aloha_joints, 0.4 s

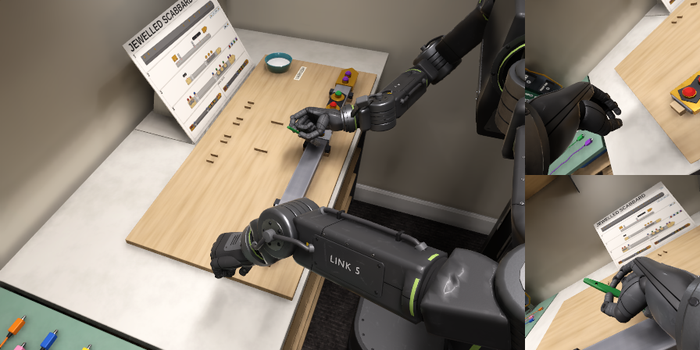R joints 22 26 -71 114 -41 -54 151, 457 57 120, 48 83 -29, 87 -49 5, 4, tips 16 27 90, 16 48 92, 5 38 53, -9 36 48, -18 35 43. L joints 83 95 -105 116 59 -38 35, 434 430 127, 0 0 -100, -100 0 0, 4, tips 13 -31 104, 20 -48 105, 5 -48 105, -8 -34 55, -18 -33 49. Torso joints 733. Base. Camera 237 763 744, 28 -64 -71, -93 -37 -3
[1.454, 1.656, -1.825, 2.018, 1.034, -0.660, 0.617, 0.05, 0.013, -0.031, 0.104, 0.020, -0.048, 0.105, 0.005, -0.048, 0.105, -0.008, -0.034, 0.055, -0.018, -0.033, 0.049, 0.389, 0.457, -1.233, 1.993, -0.720, -0.947, 2.638, 0.04, 0.016, 0.027, 0.090, 0.016, 0.048, 0.092, 0.005, 0.038, 0.053, -0.009, 0.036, 0.048, -0.018, 0.035, 0.043, 0.733, 0.000, 0.000, 0.000]

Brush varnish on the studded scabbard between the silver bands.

[1.454, 1.656, -1.825, 2.017, 1.035, -0.659, 0.616, 0.05, 0.013, -0.031, 0.104, 0.020, -0.047, 0.105, 0.005, -0.048, 0.105, -0.008, -0.034, 0.055, -0.018, -0.033, 0.050, 0.412, 0.426, -1.266, 1.964, -0.736, -0.958, 2.660, 0.01, 0.016, 0.036, 0.087, 0.017, 0.039, 0.087, 0.005, 0.038, 0.053, -0.009, 0.037, 0.047, -0.018, 0.035, 0.042, 0.733, 0.000, 0.000, 0.000]
